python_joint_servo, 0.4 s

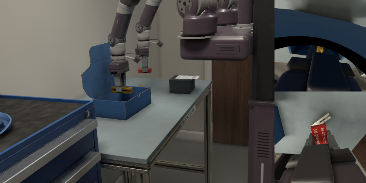R joints 16 56 22 68 0 33 -40, 519 -324 903, 1 0 -100, 40 -92 0, 45. L joints -24 54 32 63 0 33 24, 482 2 882, -1 1 -100, 0 -100 -1, 25. Torso joints 821. Base. Camera -290 1282 1266, 46 -85 -26, -89 -46 -6
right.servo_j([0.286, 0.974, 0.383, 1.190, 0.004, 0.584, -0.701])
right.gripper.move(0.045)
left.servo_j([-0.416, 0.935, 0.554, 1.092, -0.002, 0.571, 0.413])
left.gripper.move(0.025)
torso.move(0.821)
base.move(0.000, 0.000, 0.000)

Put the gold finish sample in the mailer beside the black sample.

right.servo_j([0.287, 0.973, 0.384, 1.192, 0.005, 0.584, -0.703])
right.gripper.move(0.043)
left.servo_j([-0.420, 1.170, 0.523, 0.935, 0.008, 0.517, 0.409])
left.gripper.move(0.019)
